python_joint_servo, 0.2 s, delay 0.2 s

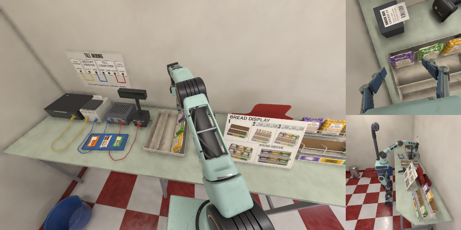R joints -23 61 -12 45 -1 80 111, 663 158 173, -3 -22 -98, -100 7 1, 112. Torso joints 436. Base. Camera 2 145 726, 71 8 -70, 12 -99 0
arm.servo_j([-0.408, 1.064, -0.208, 0.787, -0.022, 1.391, 1.941])
arm.gripper.move(0.112)
torso.move(0.436)
base.move(0.000, 0.000, 0.000)

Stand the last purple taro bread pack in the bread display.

arm.servo_j([-0.408, 1.093, -0.205, 0.829, -0.017, 1.309, 1.944])
